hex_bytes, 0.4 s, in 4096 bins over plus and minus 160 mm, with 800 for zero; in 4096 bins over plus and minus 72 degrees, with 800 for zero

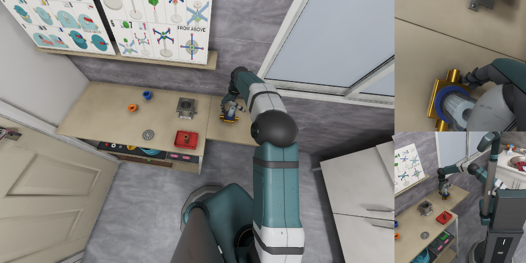R 209 649 450, 48 80 -36, -64 60 48, 96, tips 6 -23 117, 22 113 121, 4 115 124. Base. Head 61 64. Camera 739, 0 90 44, 100 0 0

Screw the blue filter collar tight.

7B280C8057FE4AD39D018800800800800800800800800800800800800800800
